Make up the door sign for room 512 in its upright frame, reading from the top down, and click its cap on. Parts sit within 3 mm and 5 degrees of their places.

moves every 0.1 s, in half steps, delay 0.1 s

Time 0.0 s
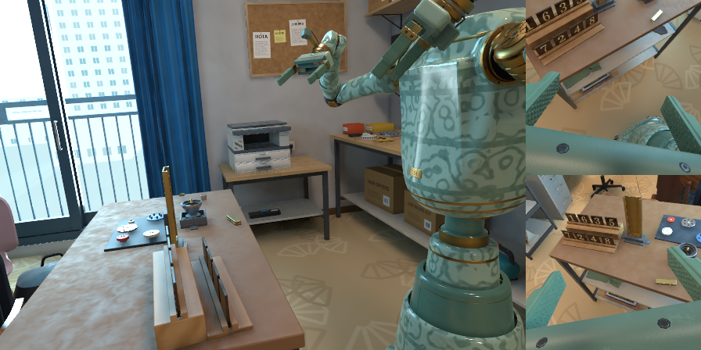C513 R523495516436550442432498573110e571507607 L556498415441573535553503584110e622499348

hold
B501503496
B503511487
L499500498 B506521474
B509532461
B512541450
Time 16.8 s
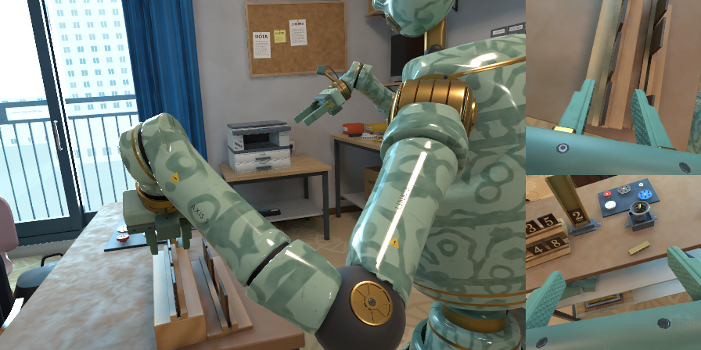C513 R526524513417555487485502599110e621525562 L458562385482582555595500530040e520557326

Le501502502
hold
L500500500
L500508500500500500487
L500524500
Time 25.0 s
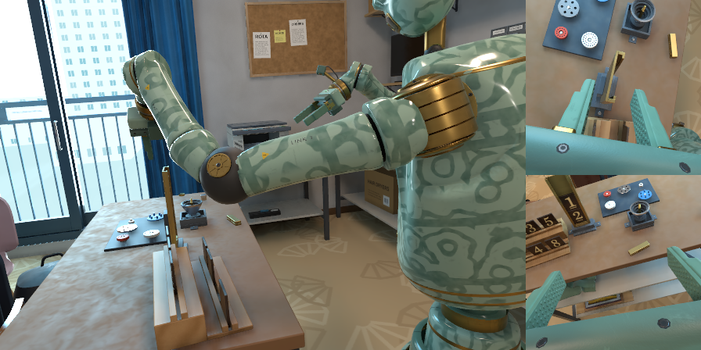C513 R526524513417555487485502599110e621525562 L439532454486582556597501524040e484533381

L514532417499496498500
L510562437499496498500
L507582459499496498500
L504590476499496498500e531564477
L503584487498496501500e530558490
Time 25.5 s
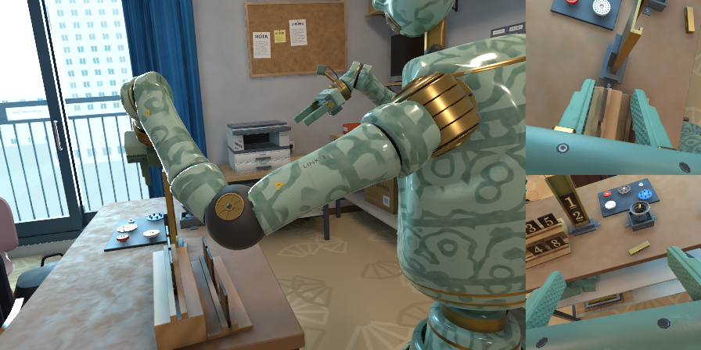C513 R526524513417555487485502599110e621525562 L441549439484582555596500528040e490547366

L504572491e527548493
L504556493500498500500
L502540493
L501524496
hold
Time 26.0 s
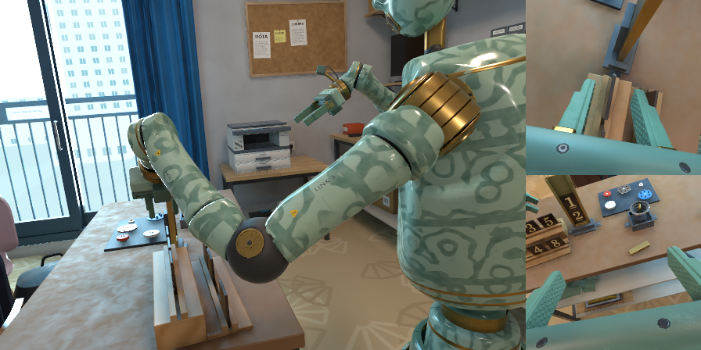C513 R526524513417555487485502599110e621525562 L441563437483582555595500530040e496556364

L500502500
hold
hold
L502514501500498500487
L504530501
L502538501
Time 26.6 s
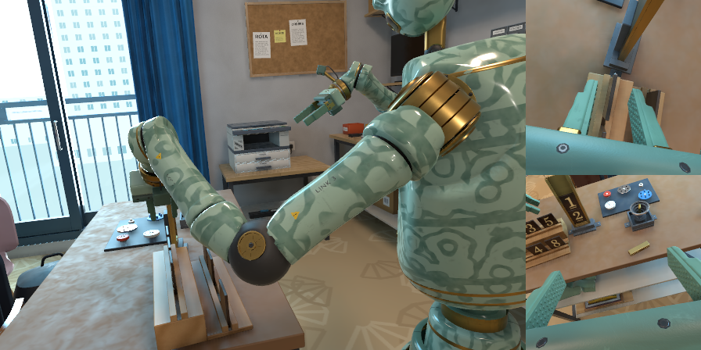C513 R526524513417555487485502599110e621525562 L441566437482582555595500531027e497558364

L502538499
L502532499
L502522499
hold
hold
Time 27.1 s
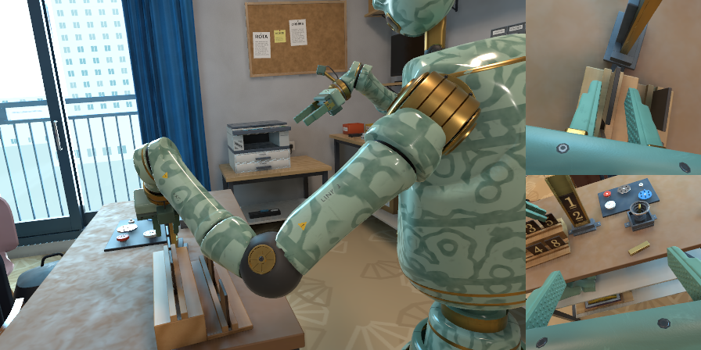C513 R526524513417555487485502599110e621525562 L441574437482582555595500531027e500561364

hold
L500500500500500500473
hold
hold
hold
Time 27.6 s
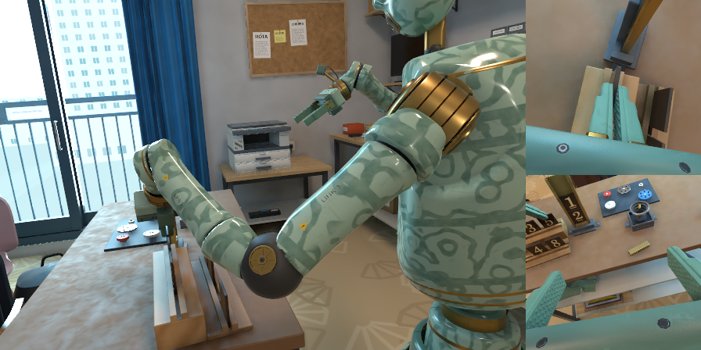C513 R526524513417555487485502599110e621525562 L441574438482582555595500531004e500561364

L502488499
L502470499
L500446500
L500424500e472462506
L500408500e467452507
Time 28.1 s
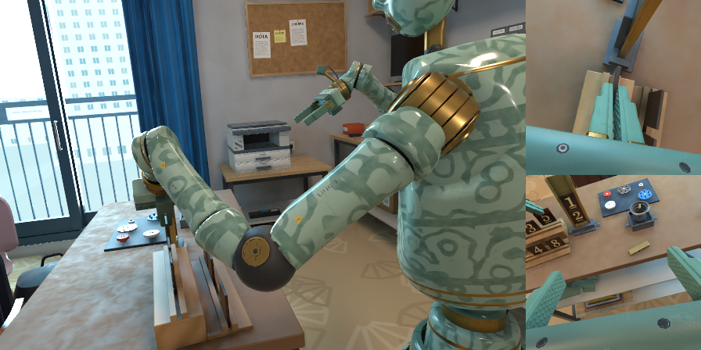C513 R526524513417555487485502599110e621525562 L441563438482582554595500531004e496556364

L502398499500502500500e462440506
L502394499500504500500
L500390500500504500500
L501392502501504498500
L501392504502506499500
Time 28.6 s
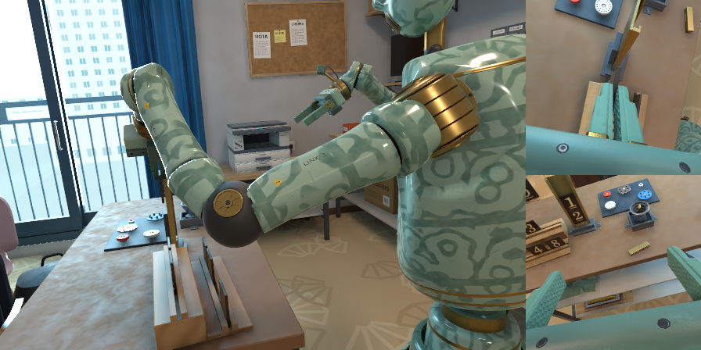C513 R526524513417555487485502599110e621525562 L441535438484582555596500528004e486537366

L498408521500506500500
L492434554500506500500
L487470580
L485504589501504502500
L487522580
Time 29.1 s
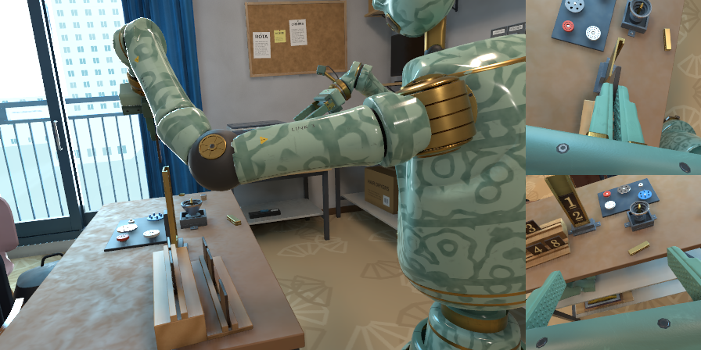C513 R526524513417555487486502599110e621525562 L439521451487583555597499523004e482524377

L490526567502502501500
L494520552502502501500
L496516537501502502500
L498510521
hold
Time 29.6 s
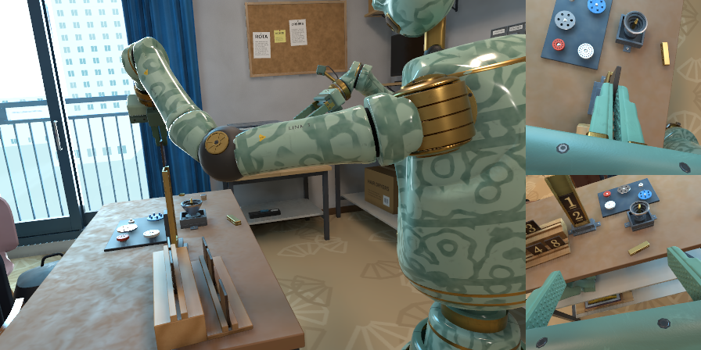C513 R526524513417555487485502599110e621525562 L437526465488582556598500521004e484524392

hold
hold
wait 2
L500500500
L499502498
L500506500
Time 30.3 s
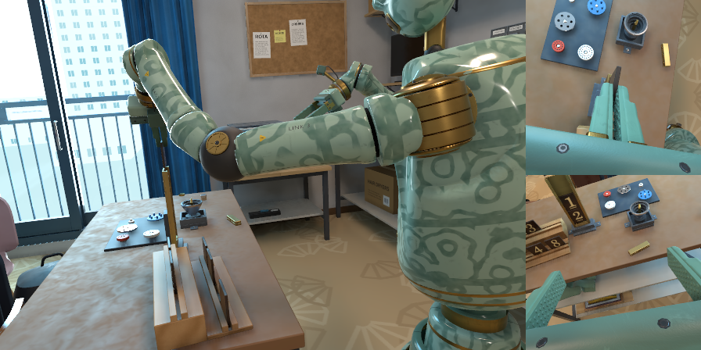C513 R526524513417555487485502599110e621525562 L437527466488582556598500521004e484525393

L502508499
L502510499
L501510498
L499510498e503512503
L500508500
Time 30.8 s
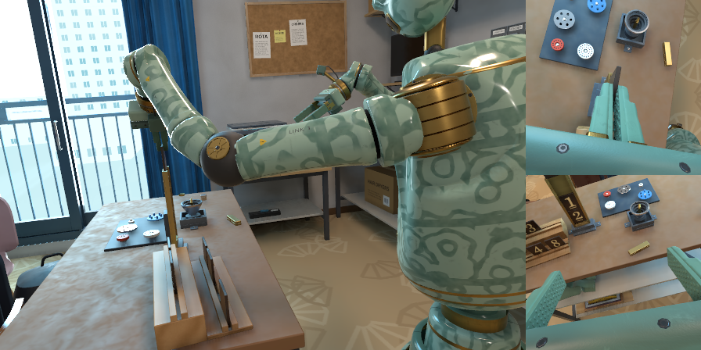C513 R526524513417555487485502599110e621525562 L437530466488582556598500521004e484527392

L502510499
L502510499
L502510499
L502508499
L501510498
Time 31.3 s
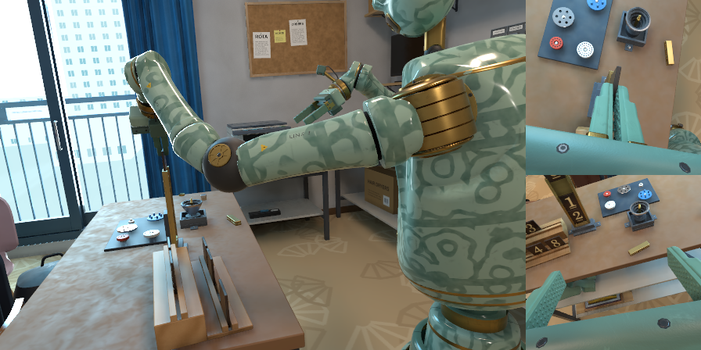C513 R526524513417555487485502599110e621525562 L437533466488582556598500521004e485530392

L499510498
L500510500
L502510499
L502510499
L499508498
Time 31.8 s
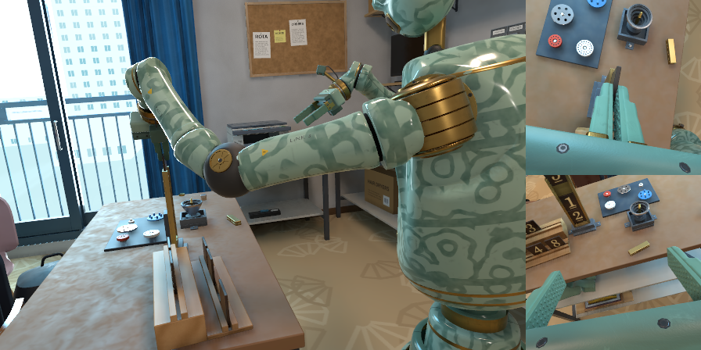C513 R526524513417555487485502599110e621525562 L437536466488582556598500521004e485531392

L500510500
L502510499
L502510499
L501508498
hold
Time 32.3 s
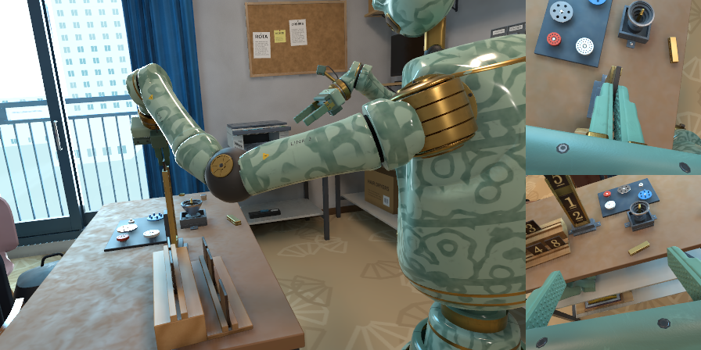C513 R526524513417555487485502599110e621525562 L437539466488582556598500521004e486534391

hold
L500500500
hold
L502500499500500500510
hold
hold
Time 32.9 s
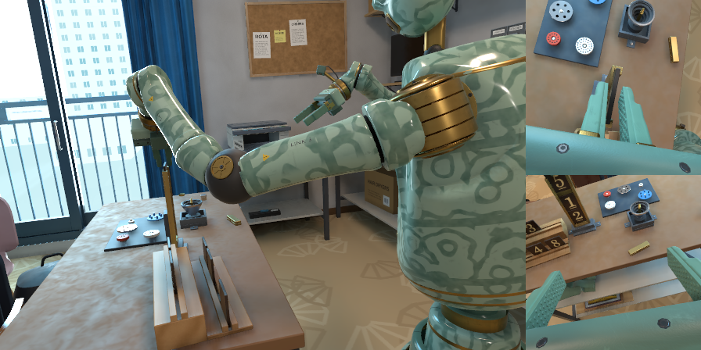C513 R526524513417555487485502599110e621525562 L437539466488582556598500521014e486534391

hold
L500494500500500500536
L506478507500498500500
L514464519500496500500
L529464544500494500500
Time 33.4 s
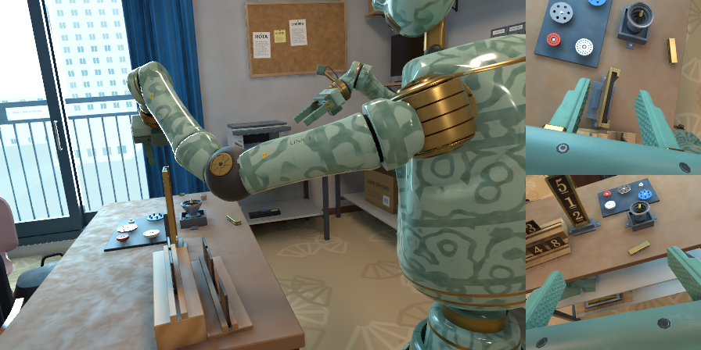C513 R526524513417555487485502599110e621525562 L438536467487582556598500522050e485533392

L543478567500494500500
L551496579500494500500
L554512585500492500500
L553532579501492502500
L549550574501492502500
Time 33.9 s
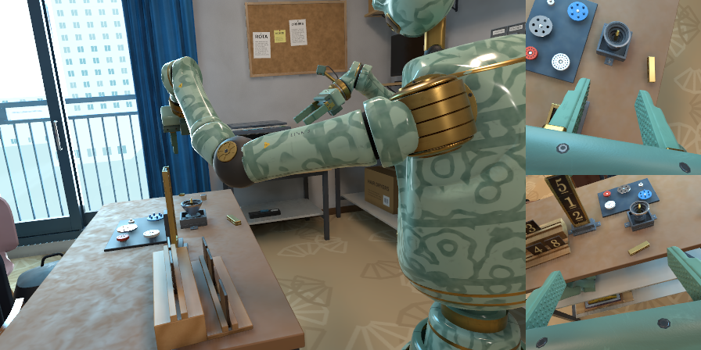C513 R526524513417555487485502599110e621525562 L450535486484582555596500528050e488530403

L545564566500492500500
L542572561500492500500
L538578556500492500500
L535582553500492500500e536544532
L532584549500492500500
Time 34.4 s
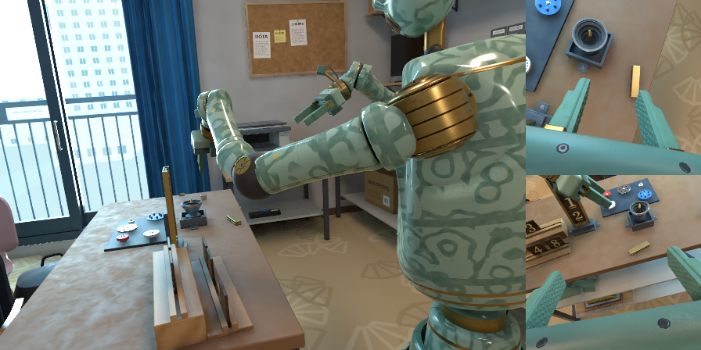C513 R526524513417555487485502599110e621525562 L461554503480582553593500536050e495539412

L531586545501492502500
L528588542501490502500
L525586537500492500500
L521574530502494499500
L517562522502494499500
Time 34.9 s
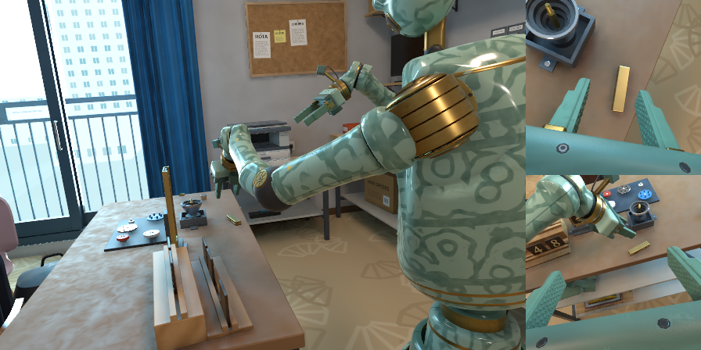C513 R526524513417555487485502599110e621525562 L469577515476583551591500542050e504548420

L513546515
L509534510501496502500
L504518505
L502504501500500500500
hold
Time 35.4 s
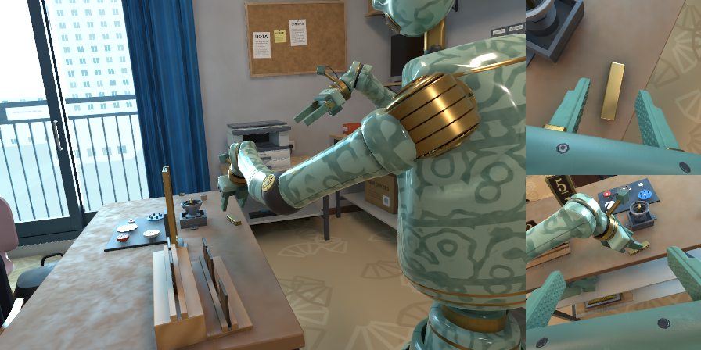C513 R526524513417555487485502599110e621525562 L471586519474582551589500545050e508551423

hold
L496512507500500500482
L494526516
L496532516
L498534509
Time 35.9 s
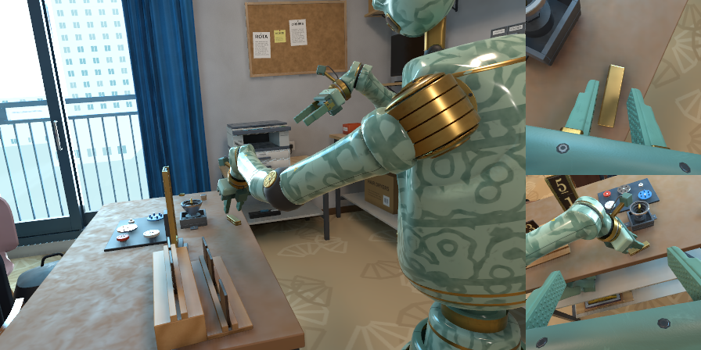C513 R526524513417555487485502599110e621525562 L470591522475582551589500545032e510549426

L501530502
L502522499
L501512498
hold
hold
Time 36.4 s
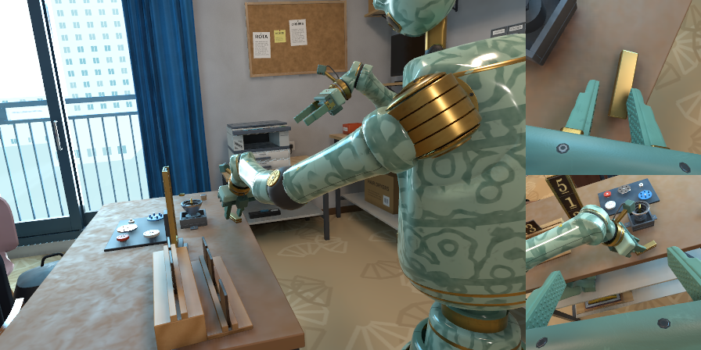C513 R526524513417555487485502599110e621525562 L470594522474582552589500545032e511550426

hold
L499492498
L500476500
L500470516498502501500
L504480528
L503502526
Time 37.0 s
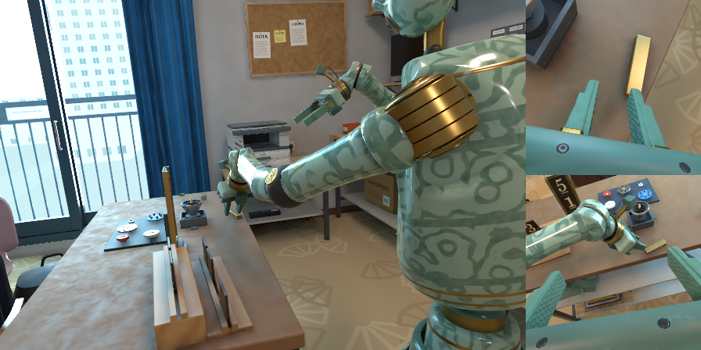C513 R526524513417555487485502599110e621525562 L470591523475582551589500545032e510548428

L500522516
L500528506
L501522502
L502512499
L501512498500500500500
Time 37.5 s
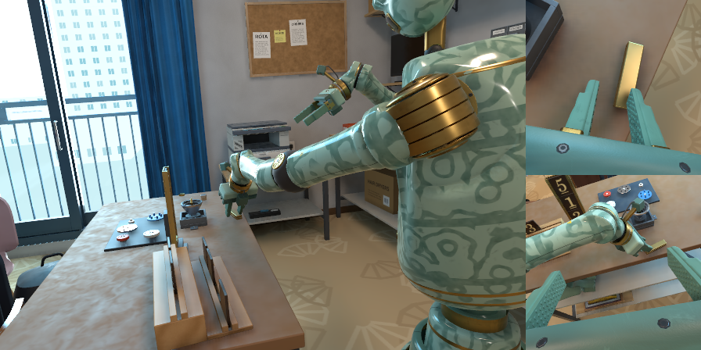C513 R526523513417555487485501599110e621525562 L470595528475582551590500544031e514543434

hold
hold
L501496498
L502478499498502501519
L503460510
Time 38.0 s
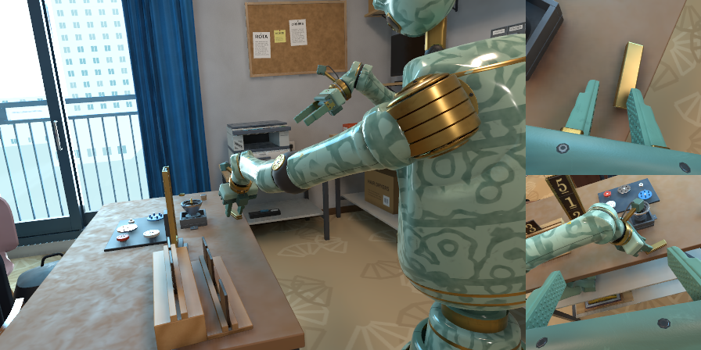C513 R526524513417555487485502599110e621525562 L471594528475582551590500544032e513544433

L507454519
L509466526
L507482525500502500500
L504492515
hold
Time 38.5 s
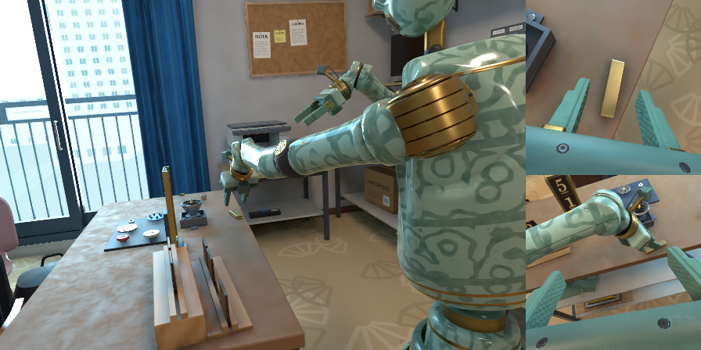C513 R526524513417555487485502599110e621525562 L472586533476582552590500543050e517534440

hold
hold
L497504503505500503482
L495510505512500507500
L495514505519500509500
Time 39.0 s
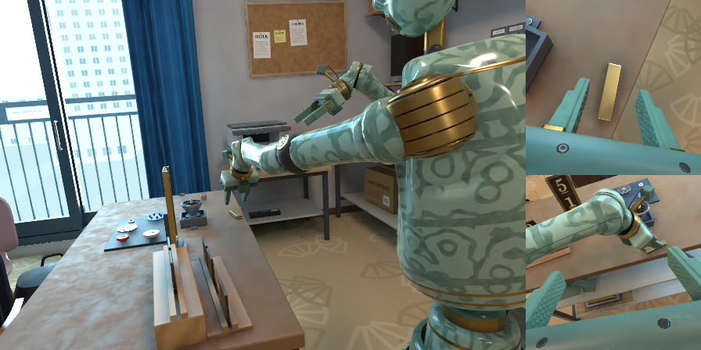C513 R526524513417555487485502599110e621525562 L472586534475581553591500542045e517534440

L496518507522500511500
L498526507517500508500e493528481
L499532504510502506500
L498530501505500503500
L500526500502500499500
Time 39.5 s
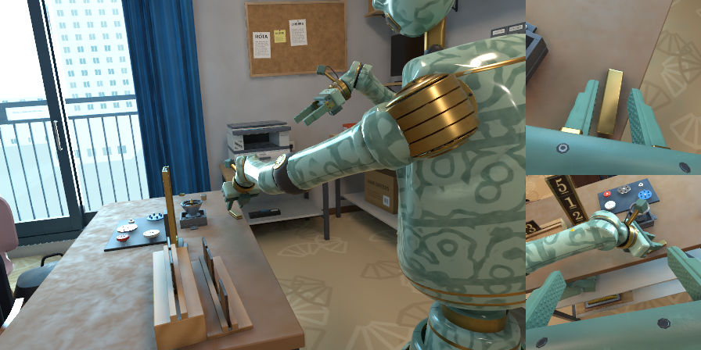C513 R526524513417555487485502599110e621525562 L471592536470571564591501542032e515544434

hold
L502502499
hold
hold
L500500500500500500468
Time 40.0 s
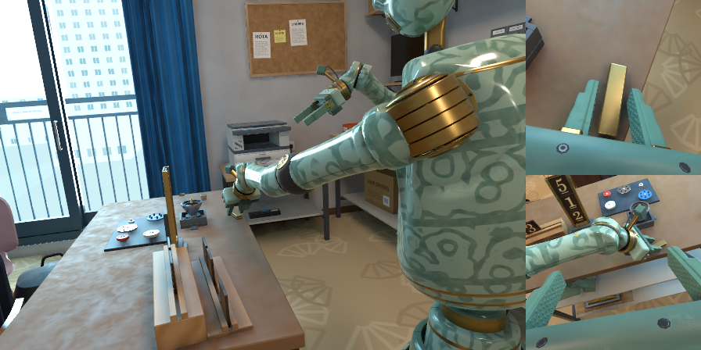C513 R526524513417555487485502599110e621525562 L471596536470570565591500542032e516544435

hold
hold
hold
L501494498
L500478500499502502500
L500458500499502504500
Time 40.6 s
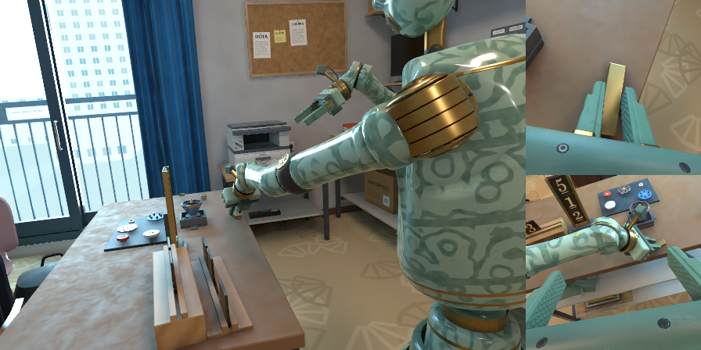C513 R526524513417555487485502599110e621525562 L471595536470570564591500542019e515544434

L500432500497504505500
L499412498496506507500
L498396494494508510500
L495392489494508510500
L488390480494508510500
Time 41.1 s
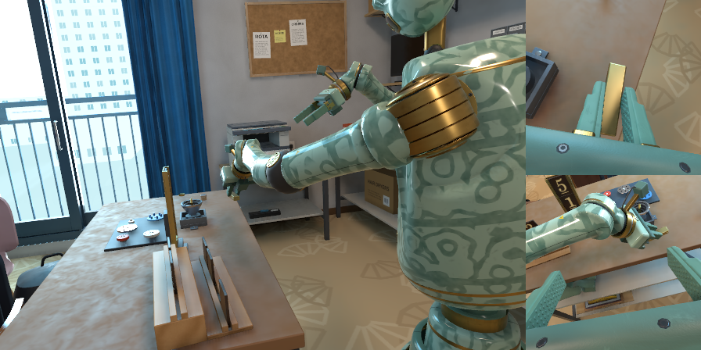C513 R526524513417555487485502599110e621525562 L471577535468570564592507538019e510542431

L485394469494508508500
L480402456494508508500
L474408443494508510500
L467418432494508510500
L463426425494508510500
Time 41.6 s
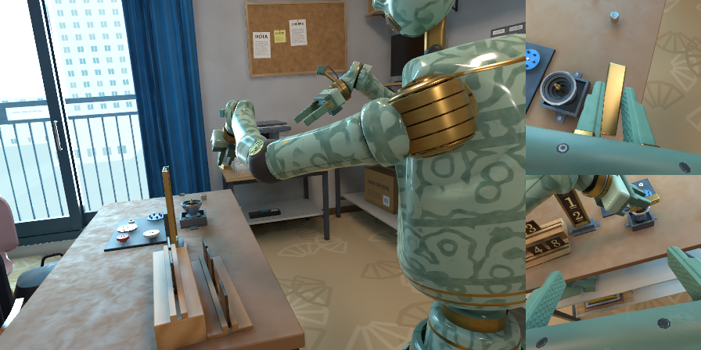C513 R526524513417555487485502599110e621525562 L465548523466570562594519530019e498534421

L461434419494508510500
L460442414494508510500
L456452408494508508500
L455462405496508507500
L454478403497506505500
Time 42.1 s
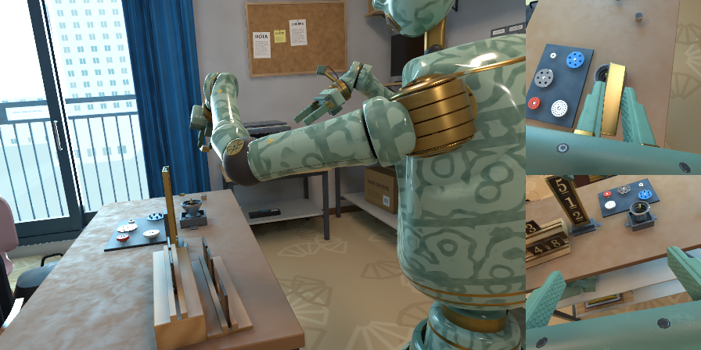C513 R526524513417555487485502599110e621525562 L455534503464570562593528523019e490531408

L454494401497502503500
L455508405
L459516412
L465522427
L473522441
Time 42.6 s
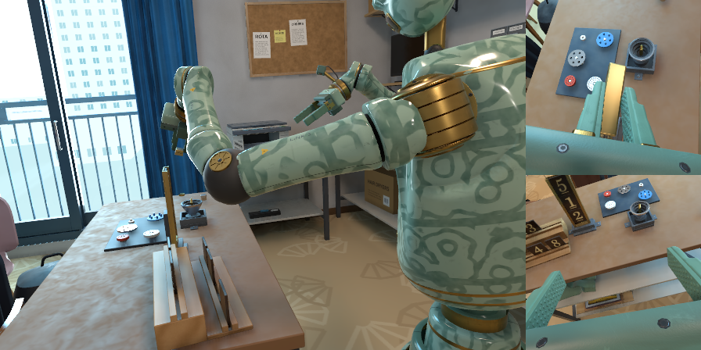C513 R526524513417555487485502599110e621525562 L442533476463570561593531520019e485535384

L482516457
L488510472
L494506485
hold
hold
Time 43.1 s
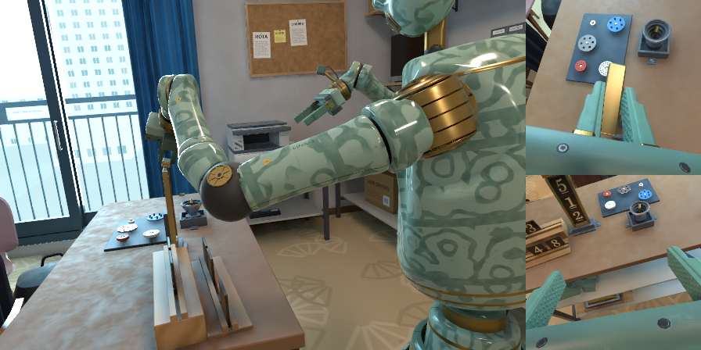C513 R526524513417555487485502599110e621525562 L438537467463570561593531520019e485537378

hold
hold
L500504500
L500508500
L502508499
L502508499
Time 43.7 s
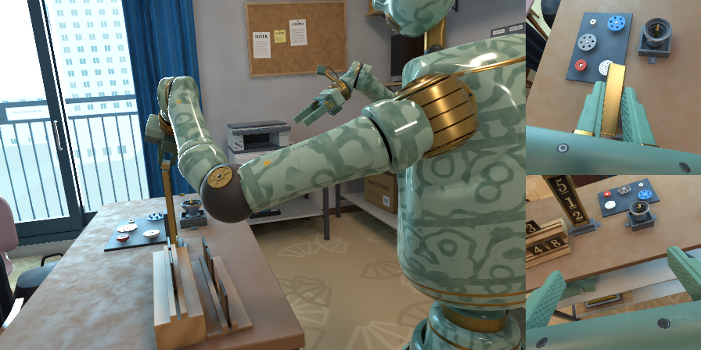C513 R526524513417555487485502599110e621525562 L438538468463570561593531520019e486538378

L502512499
L500508500
L500498500
hold
hold
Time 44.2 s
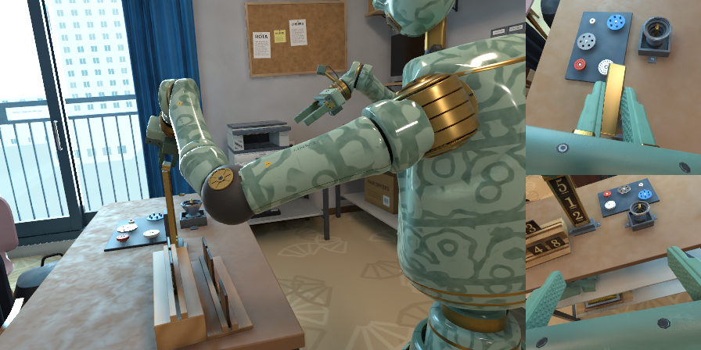C513 R526524513417555487485502599110e621525562 L438539468463570561593531520019e486538378

hold
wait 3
L501496498
L502496491
L501498487502502499500
L497500490505502495500
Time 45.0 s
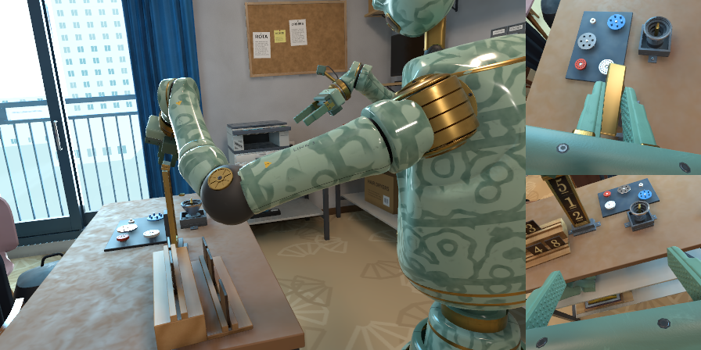C513 R526524513417555487485502599110e621525562 L438539466464570562593531520019e486538377

L495500495508500490500
L491500498507500488500
L489502497507500488500
L489504497508498483500
L489504497508498477500
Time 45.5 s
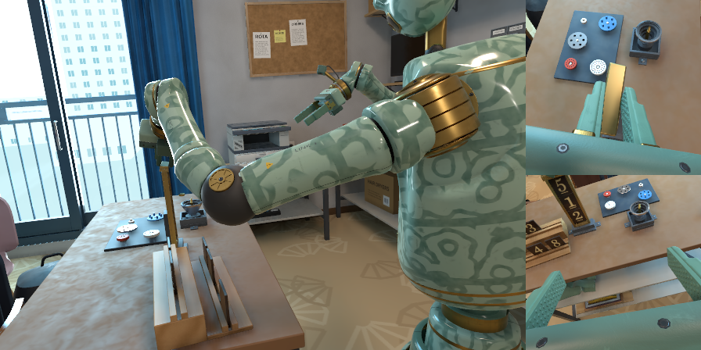C513 R526524513417555487485502599110e621525562 L437539466473570566596518520019e486538377

L492506500508498475500
L494508502505500480500
L499508502503500489500
L501508502
L501512502
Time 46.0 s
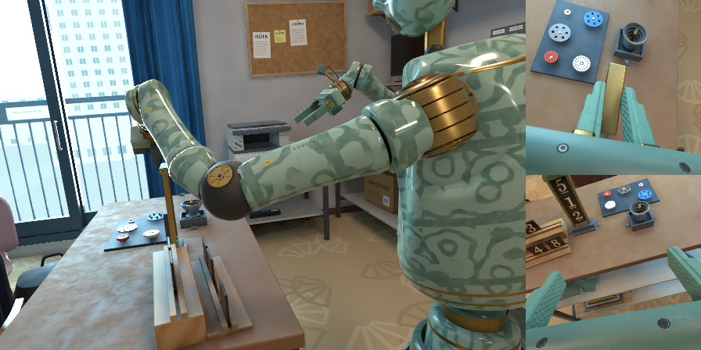C513 R526524513417555487485502599110e621525562 L437540466485570570598500521019e485537379

L500518500
hold
hold
hold
hold
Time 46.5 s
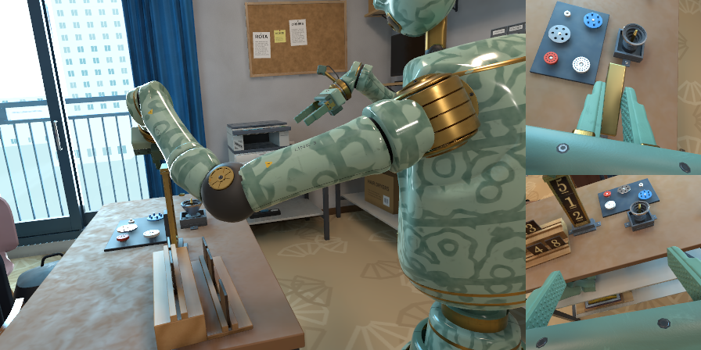C513 R526524513417555487485502599110e621525562 L437540466485569571598500520019e485537378

L498506501
L498498501
L500496500
L500496500
hold
hold
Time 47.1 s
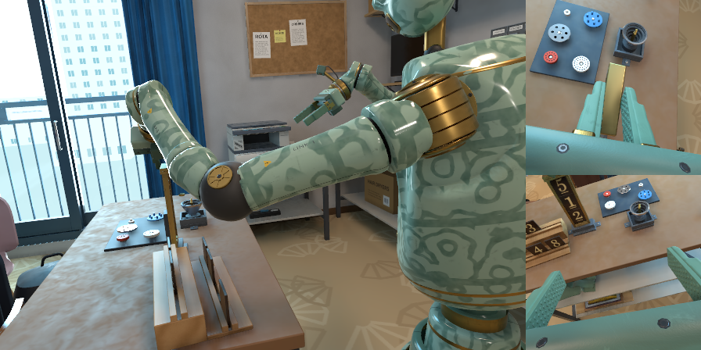C513 R526524513417555487485502599110e621525562 L437540466486570570598500520019e485537379

L500498500
L500500500500500500517
hold
hold
hold
L501498498498500501524
